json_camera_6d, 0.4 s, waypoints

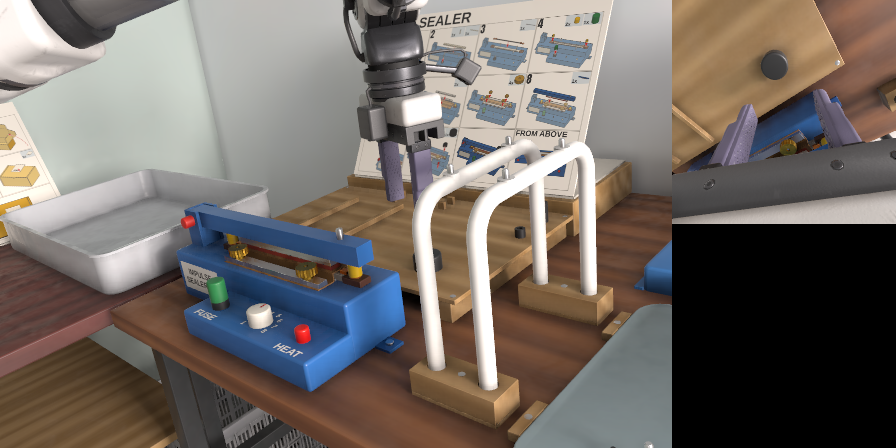R 85 -33 732, 15 93 33, 39 25 -89, 57. Base. Camera 328, -15 -93 -33
{"arm": {"position": [0.085, -0.033, 0.732], "rotation": [0.909, -0.257, 0.327, 0.390, 0.251, -0.886], "gripper": 0.057}, "base": [0.000, 0.000, 0.000]}

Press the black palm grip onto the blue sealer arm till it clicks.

{"arm": {"position": [0.109, 0.006, 0.761], "rotation": [0.908, -0.265, 0.324, 0.390, 0.252, -0.886], "gripper": 0.057}, "base": [0.000, 0.000, 0.000]}
